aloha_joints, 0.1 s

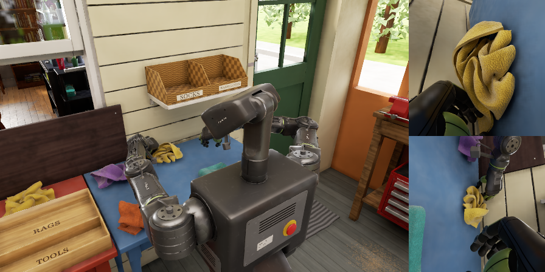R joints 83 55 -73 123 52 -76 11, 509 -208 924, 40 -39 -83, 70 71 0, 30, tips 15 24 124, 21 69 126, 4 70 125, -13 70 122, -28 72 109. L joints 81 -4 -77 17 100 -34 -77, 765 1 817, 58 8 -81, -29 95 -12, 21, tips 15 -29 124, 21 -65 125, 4 -65 125, -13 -66 122, -27 -68 109. Torso joints 293. Base. Camera -388 404 1536, 75 -48 -46, -55 -84 -2
[1.407, -0.073, -1.343, 0.299, 1.753, -0.596, -1.352, 0.22, 0.015, -0.029, 0.124, 0.021, -0.065, 0.125, 0.004, -0.065, 0.125, -0.013, -0.066, 0.122, -0.027, -0.068, 0.109, 1.453, 0.965, -1.266, 2.145, 0.907, -1.326, 0.191, 0.31, 0.015, 0.024, 0.124, 0.021, 0.069, 0.126, 0.004, 0.070, 0.125, -0.013, 0.070, 0.122, -0.028, 0.072, 0.109, 0.293, 0.000, 0.000, 0.000]

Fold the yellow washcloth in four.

[1.406, -0.083, -1.334, 0.277, 1.760, -0.598, -1.373, 0.22, 0.015, -0.029, 0.124, 0.021, -0.064, 0.125, 0.004, -0.066, 0.126, -0.013, -0.066, 0.122, -0.027, -0.068, 0.109, 1.453, 0.965, -1.266, 2.144, 0.907, -1.326, 0.190, 0.31, 0.015, 0.024, 0.124, 0.021, 0.069, 0.126, 0.004, 0.070, 0.126, -0.013, 0.070, 0.122, -0.027, 0.072, 0.109, 0.293, 0.000, 0.000, 0.000]
